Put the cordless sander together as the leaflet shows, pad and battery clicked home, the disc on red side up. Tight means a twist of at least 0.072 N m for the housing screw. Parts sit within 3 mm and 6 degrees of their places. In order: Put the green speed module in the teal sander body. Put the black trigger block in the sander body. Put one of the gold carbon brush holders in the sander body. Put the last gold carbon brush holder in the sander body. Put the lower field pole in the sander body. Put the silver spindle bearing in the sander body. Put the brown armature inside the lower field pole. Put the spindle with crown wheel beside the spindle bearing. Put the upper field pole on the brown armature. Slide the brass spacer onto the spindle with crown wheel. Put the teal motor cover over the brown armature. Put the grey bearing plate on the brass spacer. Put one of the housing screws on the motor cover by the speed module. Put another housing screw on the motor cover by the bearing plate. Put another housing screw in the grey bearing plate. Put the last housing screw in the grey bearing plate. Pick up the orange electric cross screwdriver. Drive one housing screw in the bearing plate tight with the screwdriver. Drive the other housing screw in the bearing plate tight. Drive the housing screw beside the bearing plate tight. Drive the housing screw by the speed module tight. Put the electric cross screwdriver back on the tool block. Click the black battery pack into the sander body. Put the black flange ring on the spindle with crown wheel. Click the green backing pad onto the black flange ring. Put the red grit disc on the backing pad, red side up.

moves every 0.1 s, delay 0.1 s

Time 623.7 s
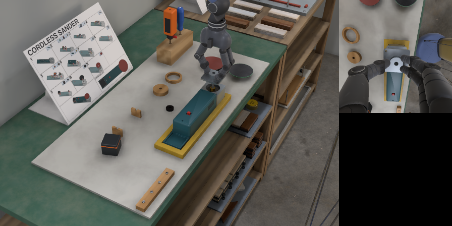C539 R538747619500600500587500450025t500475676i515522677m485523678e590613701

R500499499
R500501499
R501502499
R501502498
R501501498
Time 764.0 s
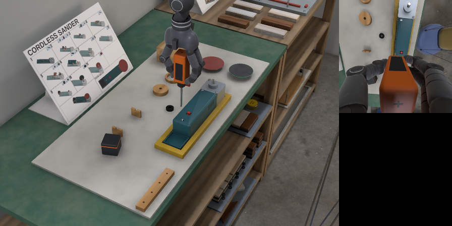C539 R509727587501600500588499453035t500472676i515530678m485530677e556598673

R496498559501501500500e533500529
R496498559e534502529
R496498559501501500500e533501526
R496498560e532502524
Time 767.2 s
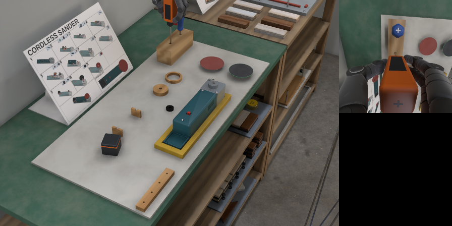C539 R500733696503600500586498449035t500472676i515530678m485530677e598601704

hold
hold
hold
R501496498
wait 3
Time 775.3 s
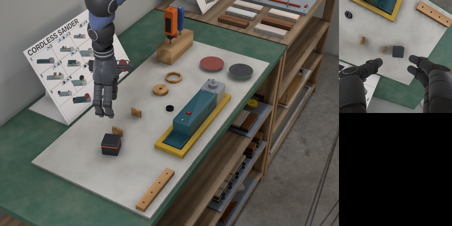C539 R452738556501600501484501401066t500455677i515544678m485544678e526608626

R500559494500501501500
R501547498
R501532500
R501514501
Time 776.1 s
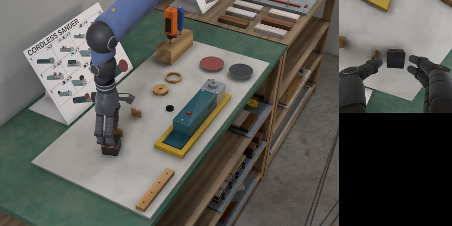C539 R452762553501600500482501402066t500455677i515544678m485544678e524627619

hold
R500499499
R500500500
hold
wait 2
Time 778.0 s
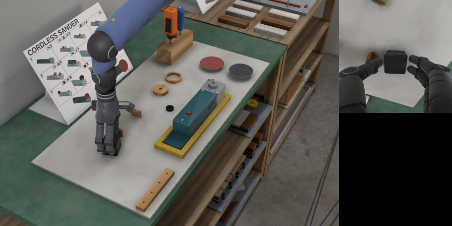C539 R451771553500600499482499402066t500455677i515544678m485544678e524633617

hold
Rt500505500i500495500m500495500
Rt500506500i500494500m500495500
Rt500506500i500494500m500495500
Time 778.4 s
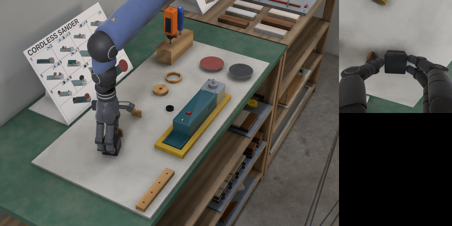C539 R451771553500600499482499402055t500461677i515538679m485538678e524633617

Rt500506500i500494500m500495500
Rt500507498i500495498m500495499
Rt500521493i500484495m500485496
Rt500533487i500474492m500475493
Rt500536486i500472492m500473492
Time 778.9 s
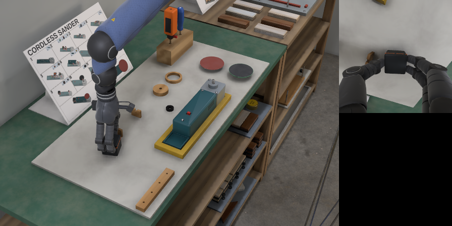C539 R451771553500600499482499402050t500463676i515536678m485536678e524633617

R501498499t500536486i500471491m500471491
hold
hold
hold
hold
hold
R501497499
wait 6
R501496498
R501495498
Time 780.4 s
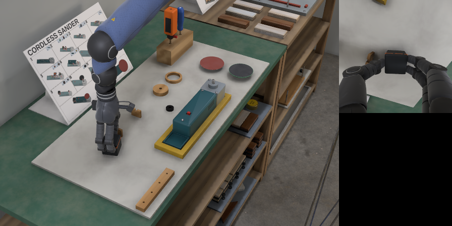C539 R451771554500600499482499402049t500464676i515536678m485536678e524633618

R501492499
R501491499
R501493499
R501495499
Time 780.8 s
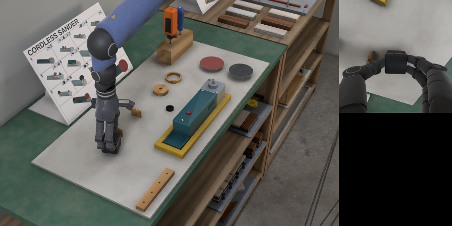C539 R451768553500600499482499402049t500464676i515536678m485536678e524632618

R501497499
hold
hold
hold
R511492500501496499500
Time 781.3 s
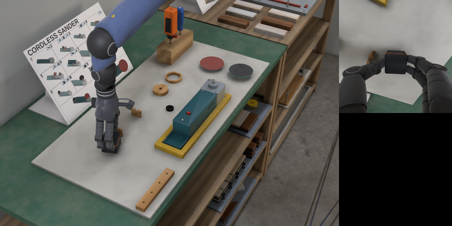C539 R451768553500600499482499402049t500464676i515536678m485536678e524632618

R523487501501490499500
R535486503501481499500
R544488505501474498500e506482521
R545491505501470497500e504480515
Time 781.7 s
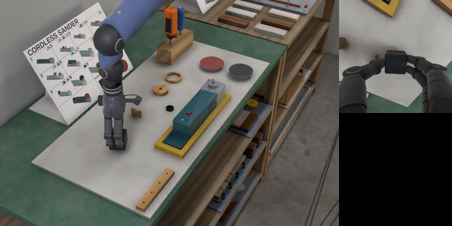C539 R459765554501600500496500400049t500464676i515536678m485536678e525628624

R542493503501470497500e503483511
R540494502502470497500e503484508
R540494503502470497500e502483506
R541493503502469498500
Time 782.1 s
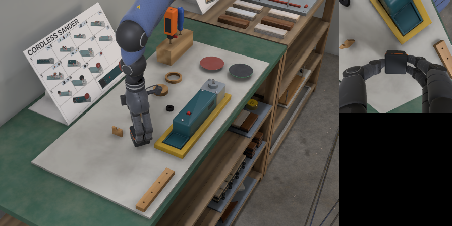C539 R477762556503600503538502408049t500464676i515536678m485536678e527619630

R543494503502469498500
R545493503503471498500
R546494504503473498500e502486504
R536497503502480499500e502492504
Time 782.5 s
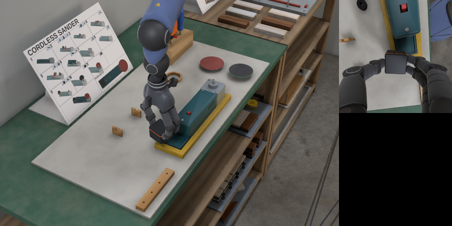C539 R494760558503600508574503433049t500464676i515536678m485536678e528612633

R523501501501488499500e501498502
R510501500e500500500
hold
hold
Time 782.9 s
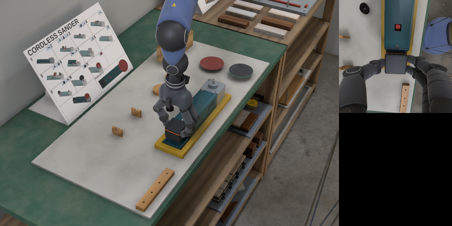C539 R505761560501600510586504449049t500464676i515536678m485536678e529609634

hold
R501498499
R501500498e501508503
R501502498
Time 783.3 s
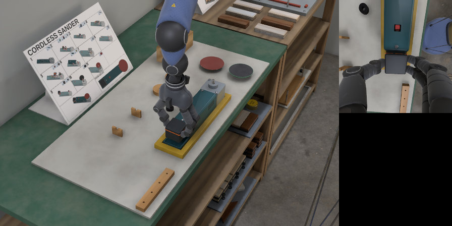C539 R505761560502600510586503449049t500464676i515536678m485536678e529610634

R501503499e501516505
R501503498501500500500e502520505
R501503498e500514503
R501503499
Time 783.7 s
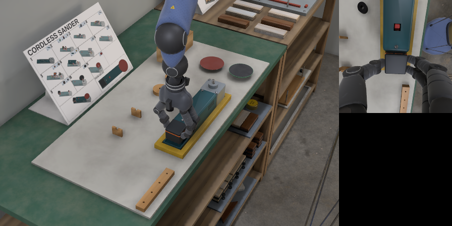C539 R505763559502599510586503449049t500464676i515536678m485536678e529616635

R500501499
R501502498
hold
R501499499
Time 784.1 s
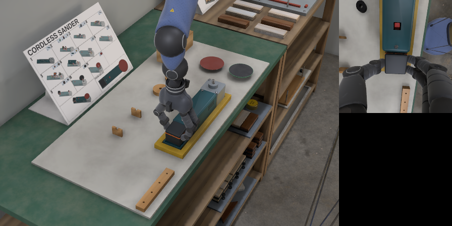C539 R505764559502599510586504449049t500464676i515536678m485536678e529616635

R501499498
R501499497
hold
R501498497500500499500
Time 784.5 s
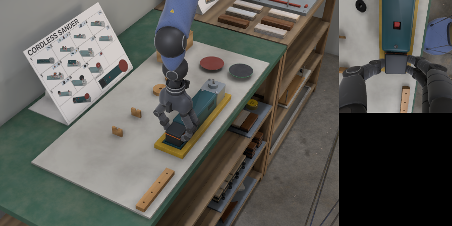C539 R505765559502599510586504449049t500464676i515536678m485536678e529617635

R501499498
R501499500498500500500
R501500501497500500500
R501500502497500499500
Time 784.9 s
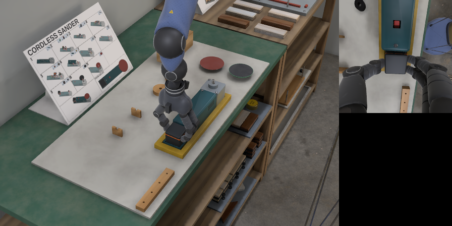C539 R505765559503600509586502449049t500464676i515536678m485536678e530618637

R501500501497500499500
R501500501497500499500
R501500500
hold
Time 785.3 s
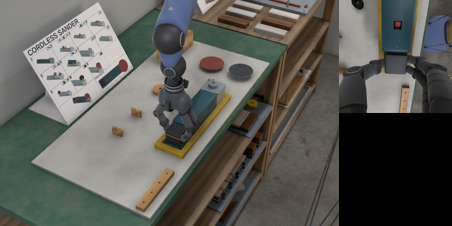C539 R505765560504600505586499449049t500464676i515536678m485536678e531618639

hold
R501502499
R501504500
R502505500
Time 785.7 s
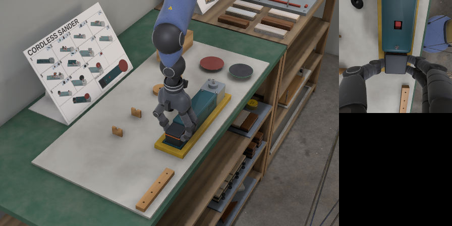C539 R504766560504600504586498449049t500465676i515536678m485536678e532618640

R502506500
R502508500
R502509500
hold
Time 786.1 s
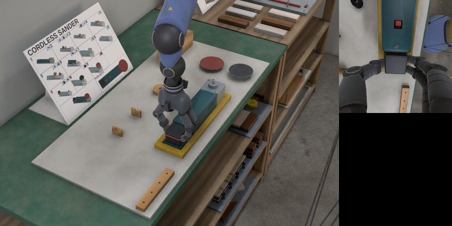C539 R504766560504600505586499449049t500465676i515536677m485536678e531619639

hold
R502511500
R502513500
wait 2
R502515501
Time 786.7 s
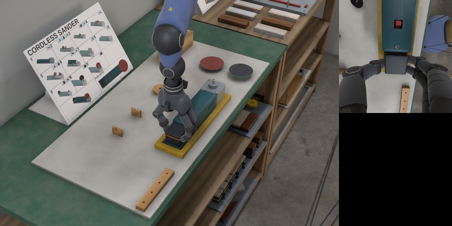C539 R504766560504600505586499449049t500465675i515536677m485536677e531619639

R502517501
hold
R503517500
hold
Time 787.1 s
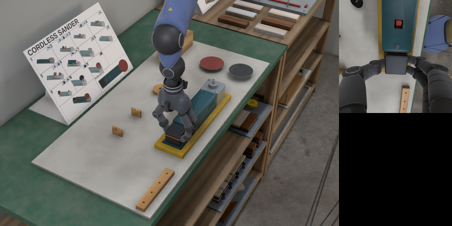C539 R504766560504600504586498449049t500465675i515537676m485537677e531620639

hold
R502512500
R503507500
R503503500
R502500500
R502499500
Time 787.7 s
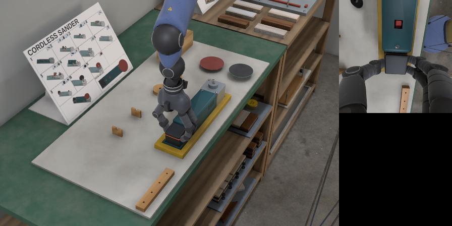C539 R504766560505600504586498449049t500465675i515537677m485537677e532619640

hold
hold
R501497499500500500500
hold
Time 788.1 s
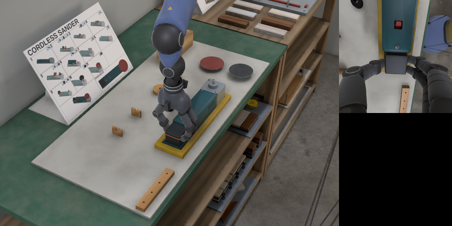C539 R504766560505600504586498449049t500465675i515536677m485537677e532619640

hold
hold
hold
R501499498t500525492i500479495m500480495
Rt500507498i500494499m500494499
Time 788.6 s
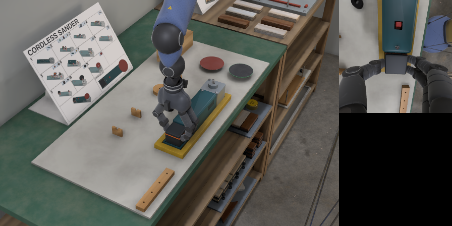C539 R504765560505600504586498449049t500465675i515536677m485537677e532619640

Rt500499500i500501500m500501500
Rt500498500i500502500m500502500
Rt500498500i500503500m500503500
hold
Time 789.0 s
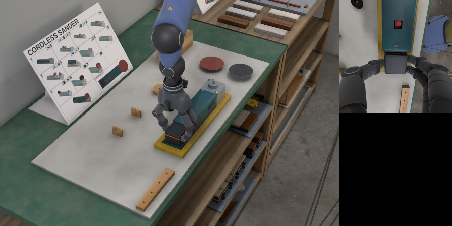C539 R504765560505600504586498449054t500462676i515539677m485539678e532619640

Rt500499500i500502500m500502500
Ri500501500m500501500
Rt500499500
Rt500498500
Rt500497501
Ri500501501
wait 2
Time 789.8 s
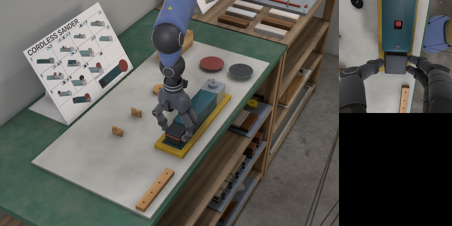C539 R504765560505600504586498449061t500458676i515541678m485541678e532619640

Rm500501501
R501500499
R501500499500500501500
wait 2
R501498499
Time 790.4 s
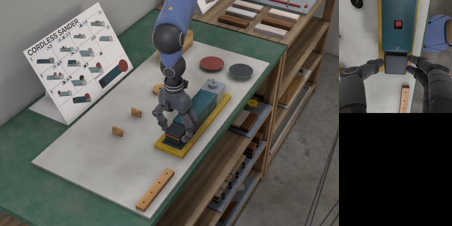C539 R504766560504600504586499449061t500458677i515541678m485541678e532619640

R501497500
R501493500
R501488499
R501484498
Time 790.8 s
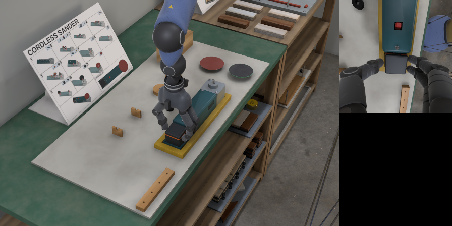C539 R505764560504600504586499449061t500458677i515541678m485541678e532618641

R501483498
R501488499
R501494499
hold
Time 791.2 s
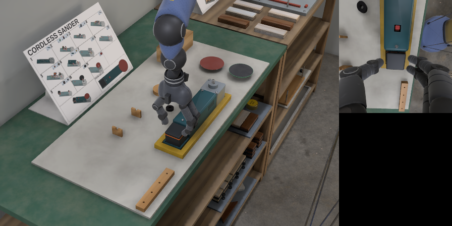C539 R505759560504600504586499449061t500458677i515541678m485541678e533615642

hold
Rt500520501i500485501m500484501
Rm500485501
Rt500521499i500485500m500484500
Rt500510499i500485499m500485499
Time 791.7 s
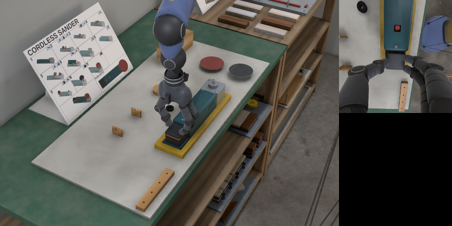C539 R505759560504600504586499449032t500474678i515529679m485529679e533615642

Rt500509498i500483497m500482497
Rt500514497i500482497m500491499
Rt500520494m500498499
Rt500525492m500502500
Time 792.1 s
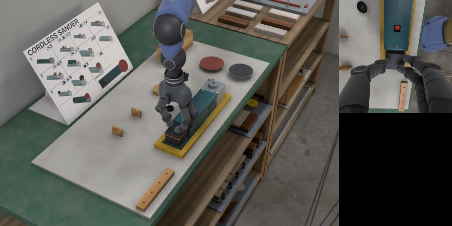C539 R505759560504600504586499449023t500476679i515529681m485514678e533615642

Rt500528489
Rt500530487
hold
hold
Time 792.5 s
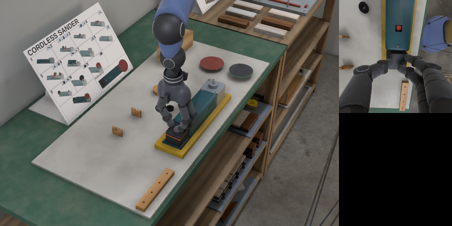C539 R504758560503600505586499449020t500483677i515535683m485516678e533614642

R503502499498500501500
R502502500496500503500
R502504500496500503500
R502506500
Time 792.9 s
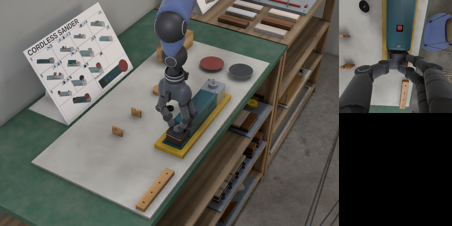C539 R504758561500600502586501449018t500486676i515538684m485516678e534614645

R502508499499500500500
R502510498t500492501
R503512498t500488501
R502512499t500487500
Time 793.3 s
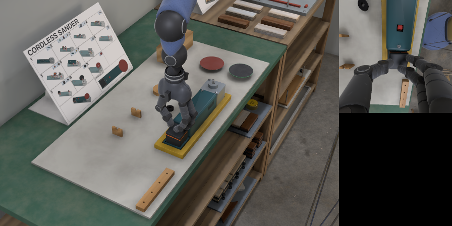C539 R504759560501600500586499449022t500480678i515533682m485516678e535615646

R500511500t500496498
R497510500t500504498
Rt500508500m500501501
hold
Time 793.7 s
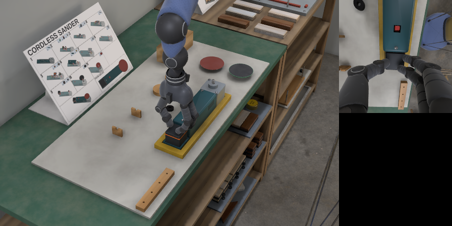C539 R505760560503600500586498450025t500474677i515528680m485516677e535617646

Rt500514500
Rt500520497m500501501
Rt500516497i500486497
R499507498t500503498i500493499m500499500
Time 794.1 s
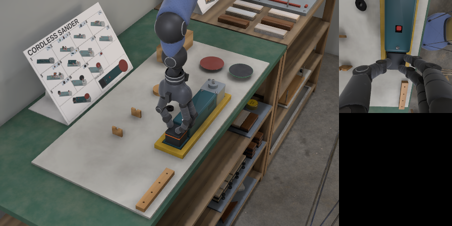C539 R504760561502600500586498450023t500479679i515532681m485518679e535617646

R500503497t500496498i500497499m500498499
R500499497t500496499e501498502
R500495498i500497500e500494501
R500491498t500499500e501494502
